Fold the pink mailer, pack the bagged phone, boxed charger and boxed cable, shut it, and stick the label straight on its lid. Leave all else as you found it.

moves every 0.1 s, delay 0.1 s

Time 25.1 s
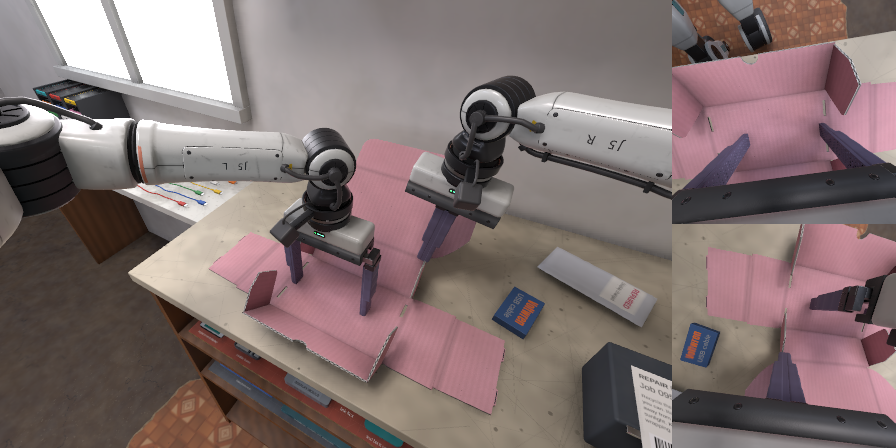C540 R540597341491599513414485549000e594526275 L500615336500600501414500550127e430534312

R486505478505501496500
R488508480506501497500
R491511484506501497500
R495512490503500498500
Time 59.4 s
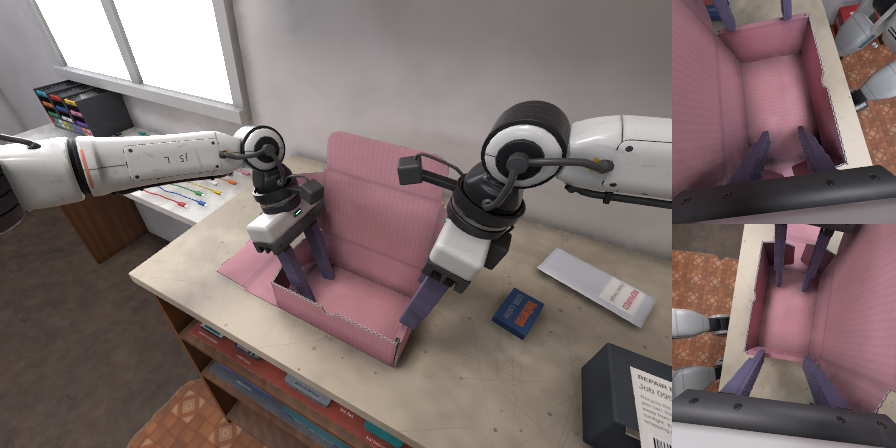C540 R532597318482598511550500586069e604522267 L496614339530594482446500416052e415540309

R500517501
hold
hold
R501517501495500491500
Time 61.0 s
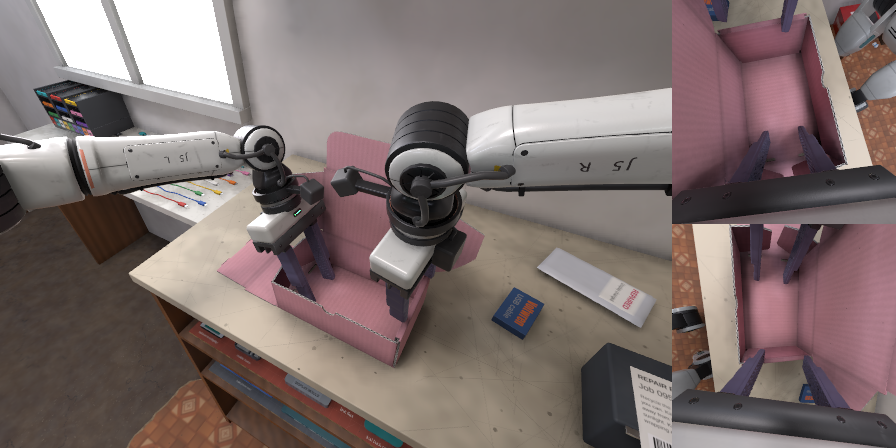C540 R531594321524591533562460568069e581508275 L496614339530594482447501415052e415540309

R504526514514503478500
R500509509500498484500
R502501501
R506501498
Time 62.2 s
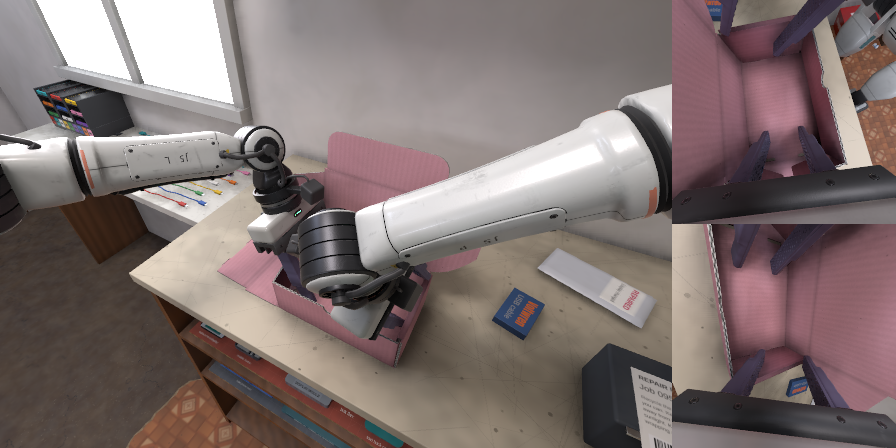C540 R532602323543580542551440562070e565511279 L496614338530593481447500415052e415540308

R508514497
hold
R508513497
hold
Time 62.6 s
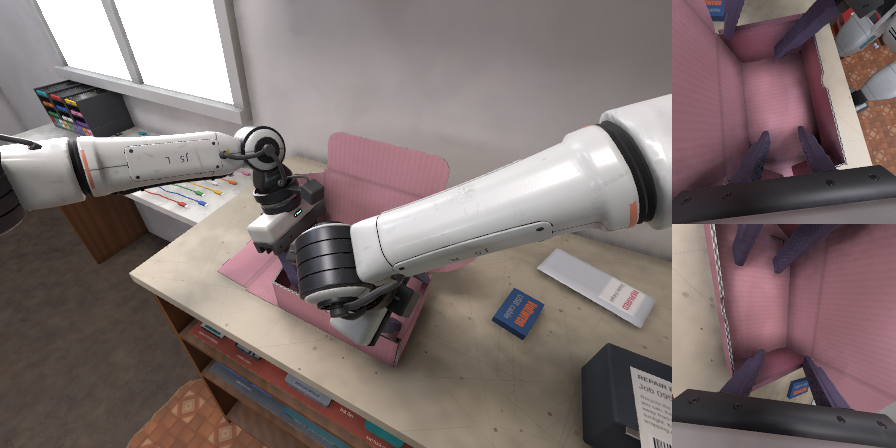C540 R532603323545578543549438561071e564511280 L496614339530594482447500415052e415540309

hold
R505502499500502506504
R501491499501503513500 L496514499
R499480496489500520500 L496502499
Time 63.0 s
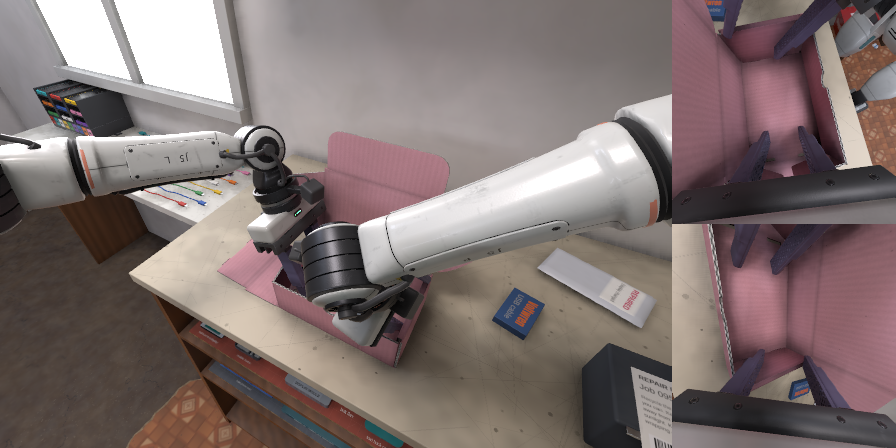C540 R532601323538581544556441559070e569509278 L496614338530594481447500415052e415540308

R496473491477495525500 L497485499
R500479490476488526500 L498465500
R503490490481484526500 L498450501501500502488
R504502493487485521500 L491453506504500506500
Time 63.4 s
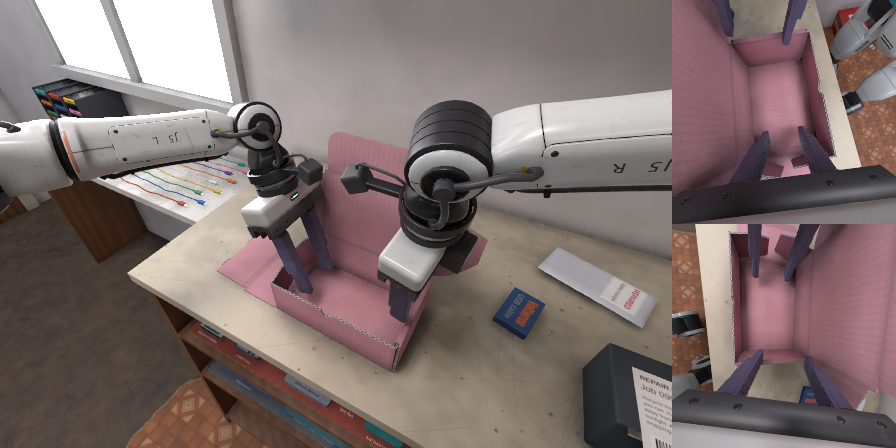C540 R532592318498598519559486580075e597513269 L494600338528594482447500415052e414533307

R503509498492488515500 L482463513506499510500e504472499
R500512499496494508500 L468481521506499512500e501480498
R500513500 L458499527506499512500e498490498
R500515500 L463519524506499511500
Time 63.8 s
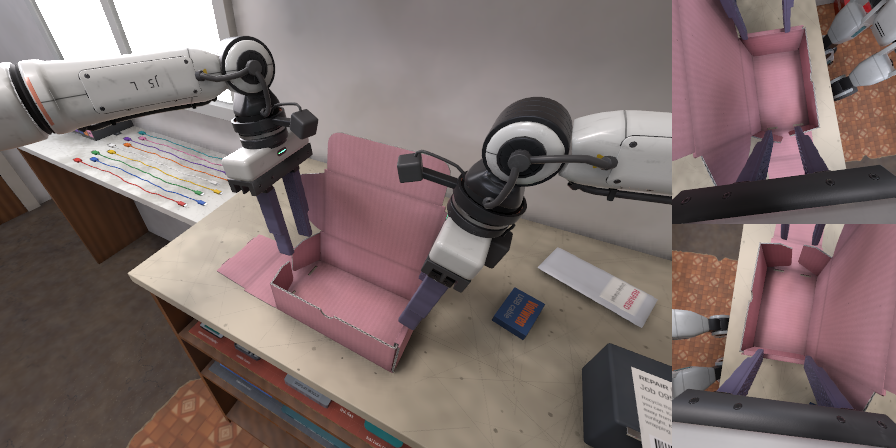C540 R532596318482598511551500586075e604520267 L482591347513599492448499414040e414525306

R501516500 L475532517506499510500
R501517499 L488534508504499507500
R501517499499500499500 L499528502
L514516493
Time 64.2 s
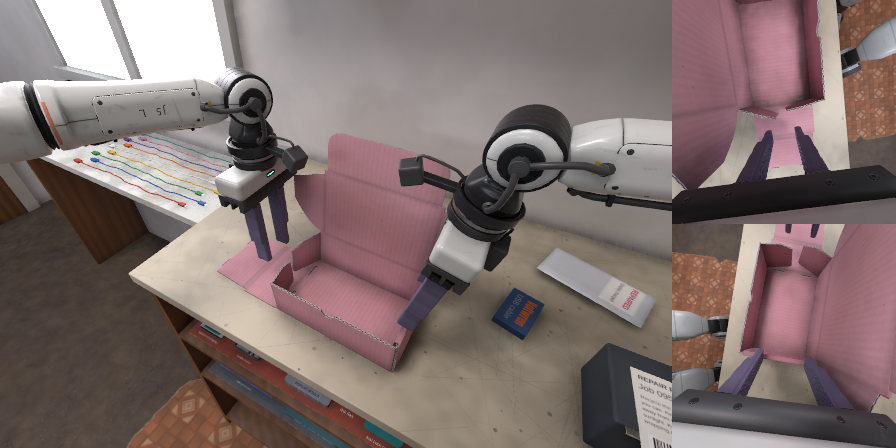C540 R532597318481598511551500586075e604521267 L475604351503600498450500414040e414529308

L528506486
L533501483
L529501485
L518501491
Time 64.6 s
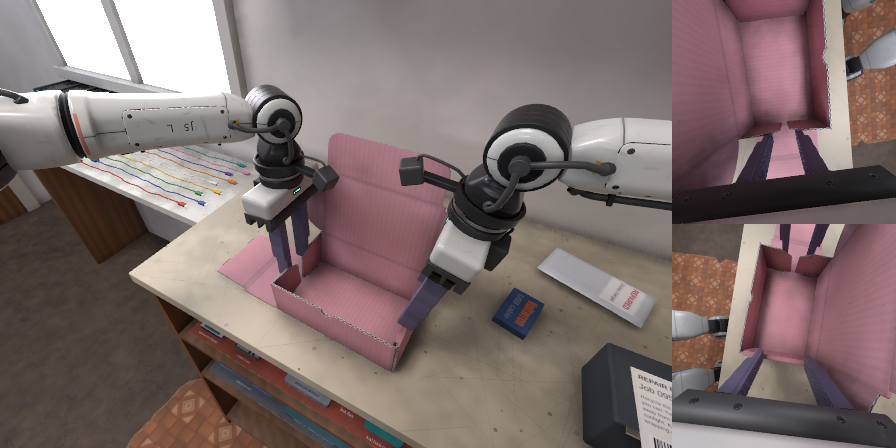C540 R532597319481598511551500586075e604521267 L487605344502600498450500414041e420529310

L505501499
L487500509
L472499518499500500460
L465500521500500500500
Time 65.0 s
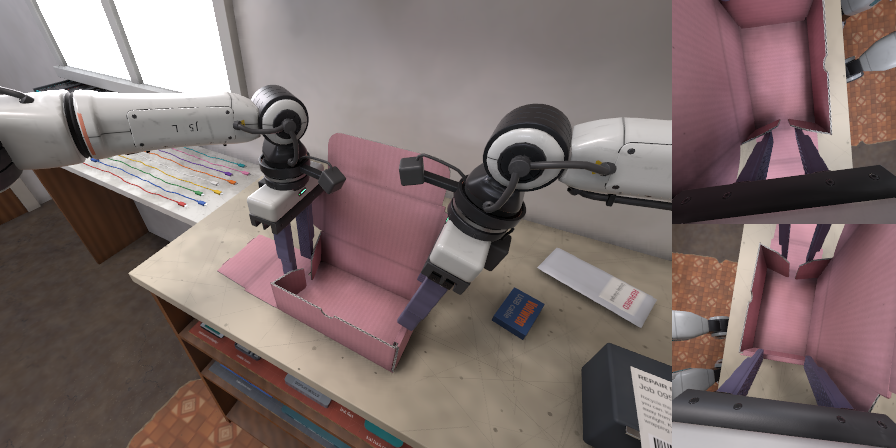C540 R532597319481598511551500586075e604521267 L483604347503600498450500414040e418529309

L463503522500500501500e484499494
L457505526501500502500
L452506530501500502500
L449512530501500502500
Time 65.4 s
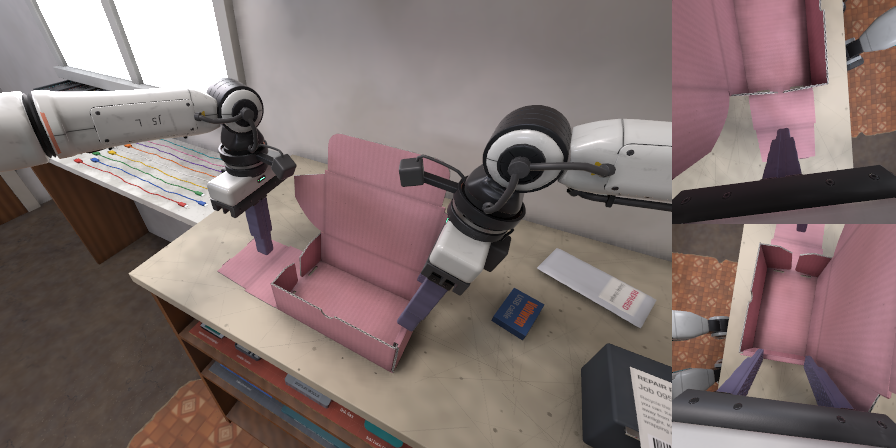C540 R532597319481598511551500586075e604521267 L464606358501600499449500414000e411530306

L452517528501500502500
L467521519501500502500
L484522510501500502500
L495514505
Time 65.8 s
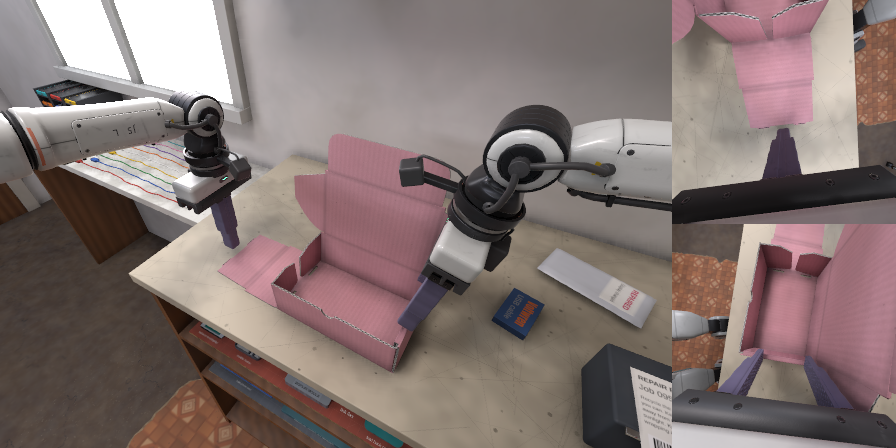C540 R532597318481598511551500586075e605521267 L450614366499600500449500414000e408534305

hold
hold
hold
hold
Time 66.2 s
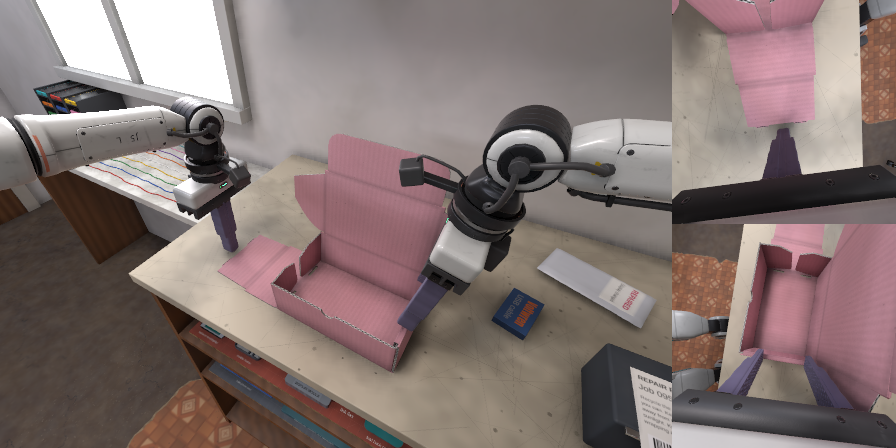C540 R532597319481598511551500586075e604521267 L449615366498600501449500414000e408535305

L501502502
L502503503
hold
hold
hold
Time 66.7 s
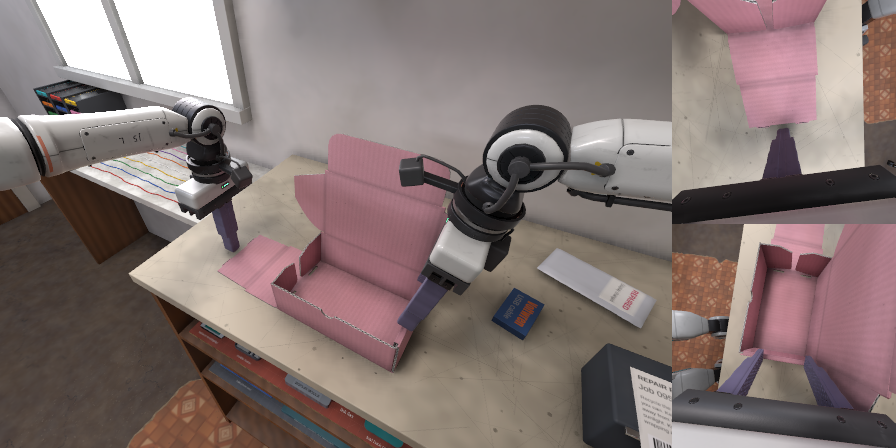C540 R532597319481598511551500586075e604521267 L450615367498600501449500414000e409535306

L501504500499501500500
L502505498499502500500
L506504496
L509503495
L508503496
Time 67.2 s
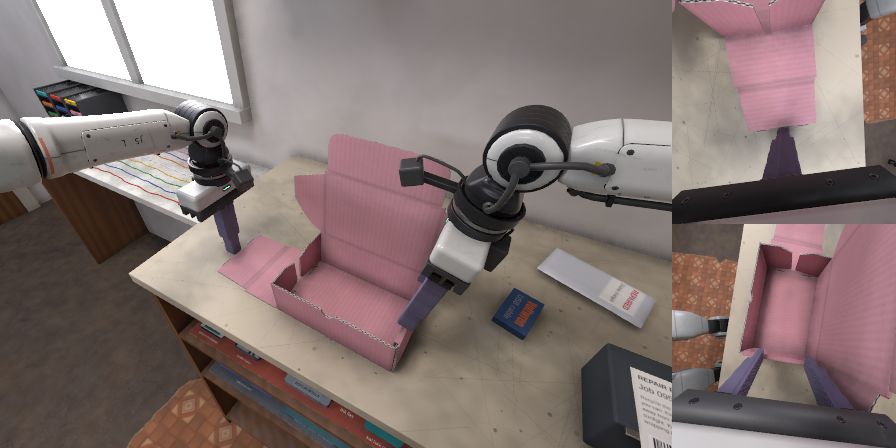C540 R532597319481598511551500586075e604521267 L451616365498600501448500415000e409535306

hold
hold
L505501497
L504499497
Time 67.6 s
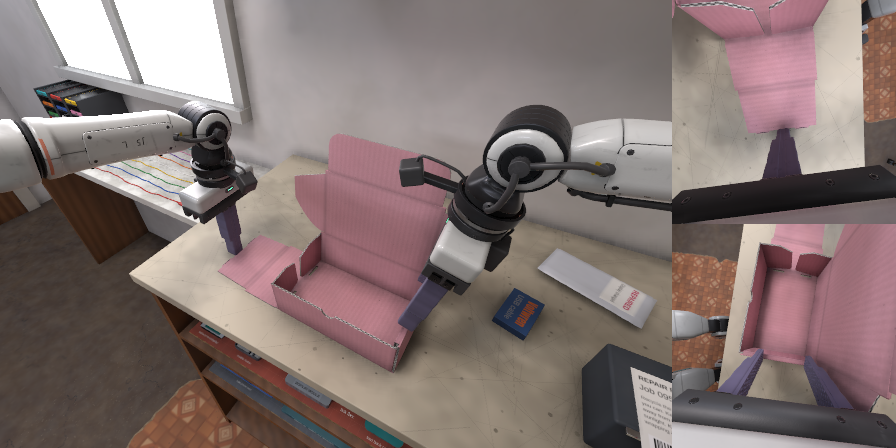C540 R532597318481598511551500586075e605521267 L451616365497600502448500414000e409535306

L505496497
L505493498
L506491498499501499500
L507488497500501500500
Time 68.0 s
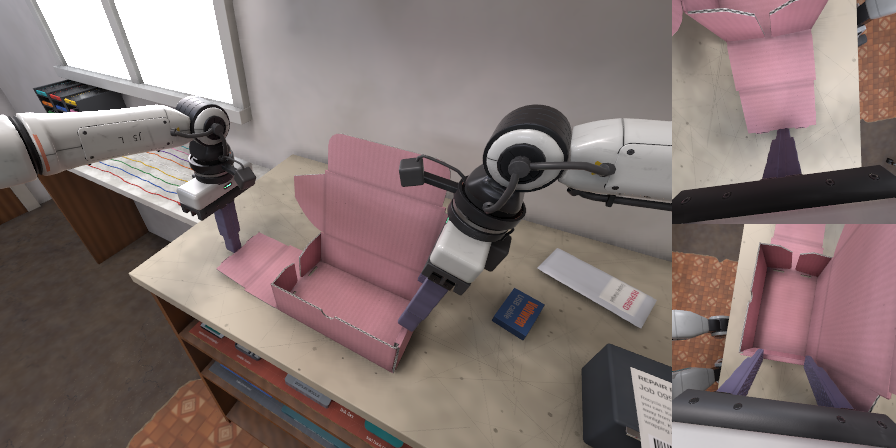C540 R532597318481598511550500586075e605521267 L451613365497600502448500415000e408534305

L510485495501500502500
L513482494501500502500
L516481492500501502500e505487501
L519482490e507487502
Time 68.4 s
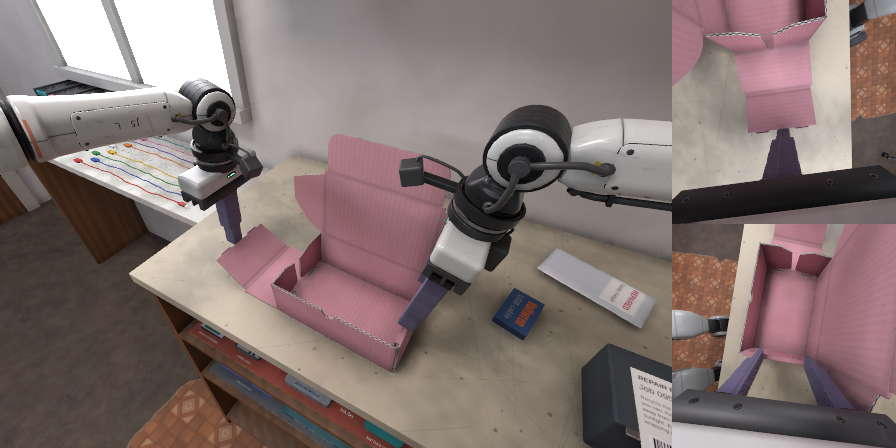C540 R532597318481598511550500586075e605521267 L455604363492600505448500415000e409529305

L523485488498500498500
L523489487497500496500
L523496486497500496500
L522504485497500496500
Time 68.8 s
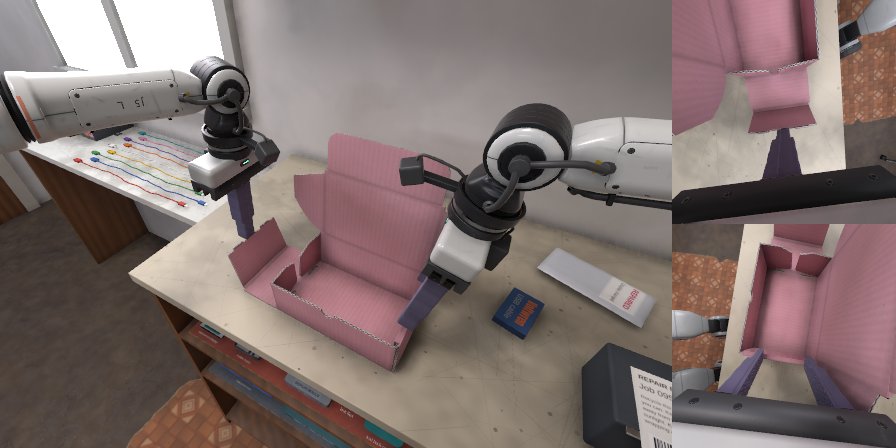C540 R532596319481598511550500586075e604521267 L464598357496600502448500415000e411526306

L520514484496500495500
L515521487496500494540
L501524500499500498540
L488524511502500503540
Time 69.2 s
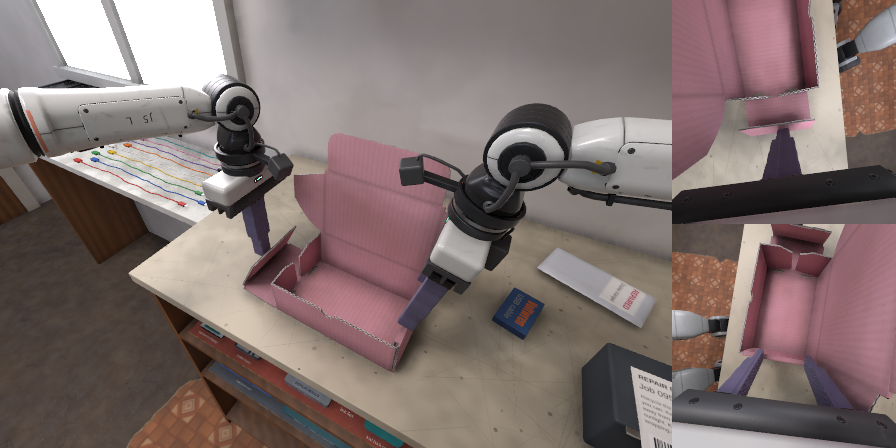C540 R532596318481598511550500586075e604521267 L469606352501600499448500415000e410530306

L487524514502500505540
L491522512502500504540
L497517507502501502540
L500512502501500501524
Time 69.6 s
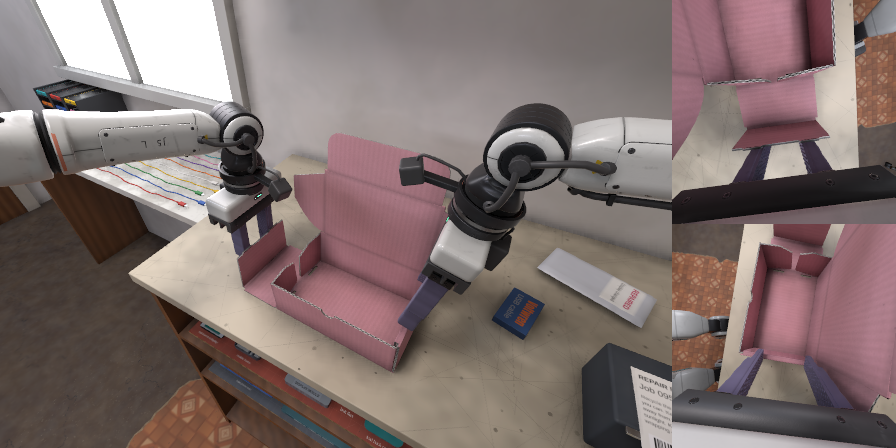C540 R532596318481598511550500586075e604521267 L465614356496600502448500415066e412533307

L504506500
L505502499
L504502499
hold
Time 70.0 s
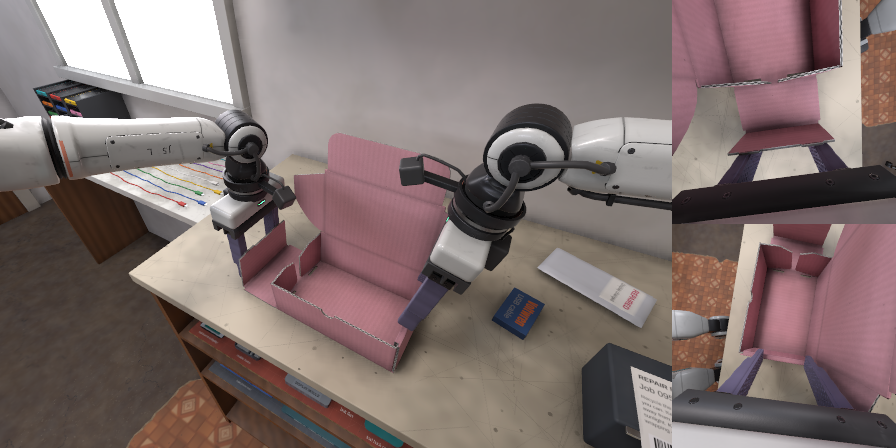C540 R532597318481598511550500586075e605521267 L466615356495600503448500415070e413533307

hold
L503498500
L503493499
L505487499499500498500
L507483498498500497500
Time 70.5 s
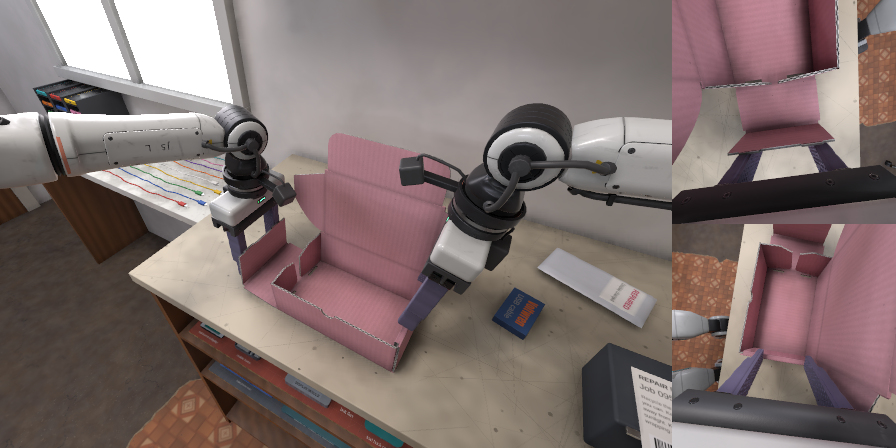C540 R532596318481598511550500586075e604521267 L466612355496600503448500415070e412532307

L510479496498500497500
L512478494497500496500e500489499
L515480493495499492500
L516484492493497489500
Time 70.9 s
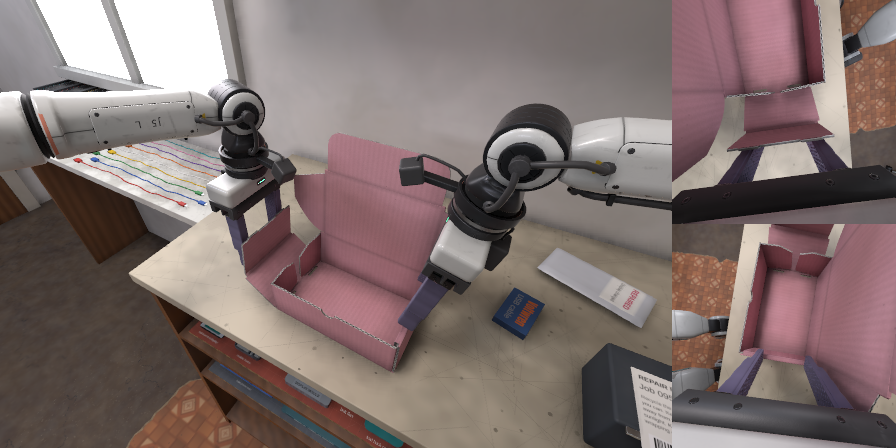C540 R532597319481598511550500586075e604521267 L471603353503600498448500415070e412529307

L514487494490494486500
L513490495488490484500
L512493495488486484500
L514495495489485486500
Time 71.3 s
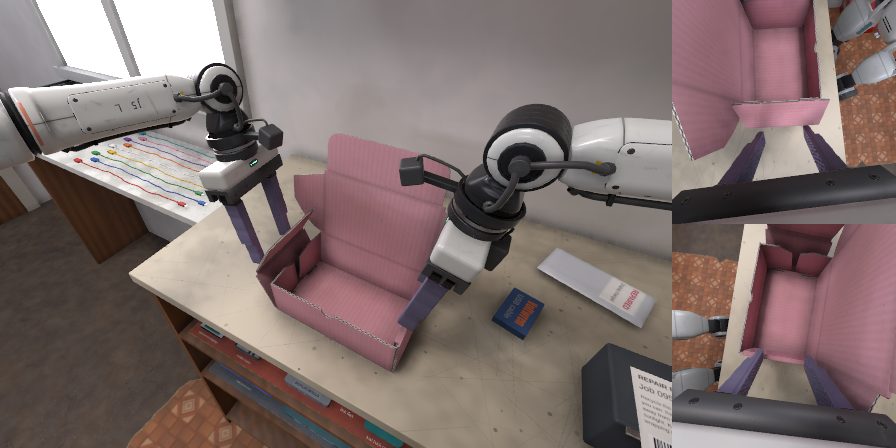C540 R532597318481598511550500586075e604521267 L477598349526595484460496408070e408532305

L519496492491486489500
L523496490494488493500
L521497489498491500500
L518498490502494506500
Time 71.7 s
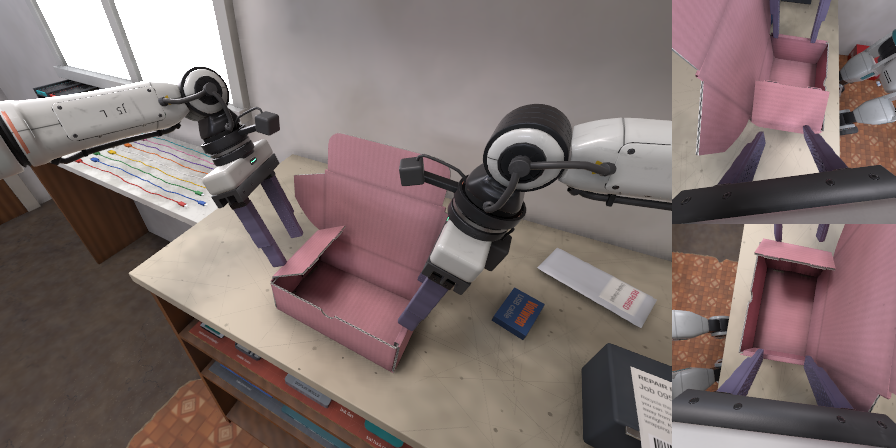C540 R532597318481598511550500586075e605521267 L485596345538591482477491403070e406533304

L516503494510494508500
L515508498516492508500
L511509500512494504500e498491498
hold
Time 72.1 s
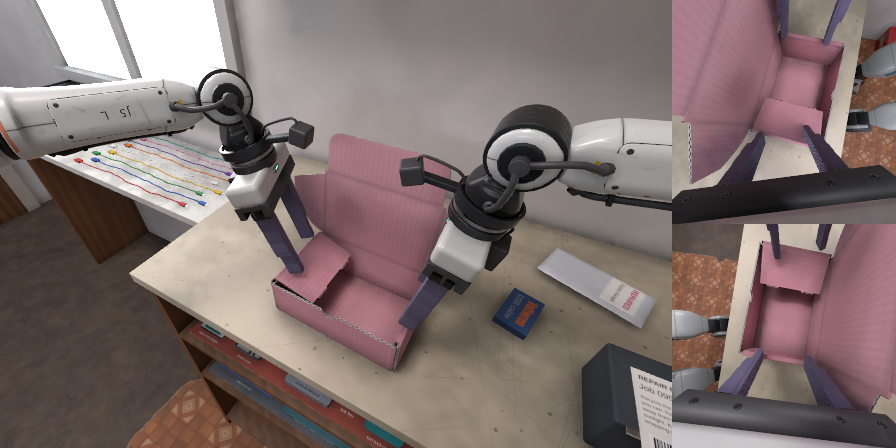C540 R532597319481598511550500586075e604521267 L490596343529596501486505401070e406528304

hold
hold
L502508503507496503500
L504512504514492505500
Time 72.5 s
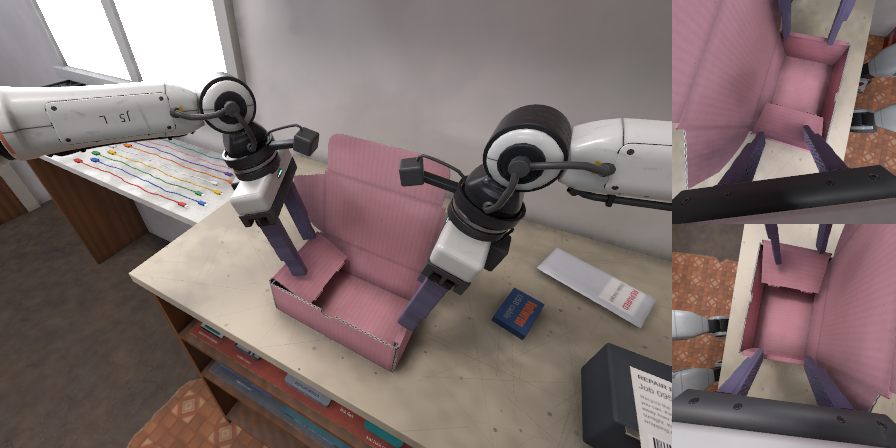C540 R532597319481598511551500586075e605521267 L490597343528596506489510401070e406527304

L504515504518490500500
L503516505520490494500
R501517499499500498500 L500518505518494492500
L499519503514499494500
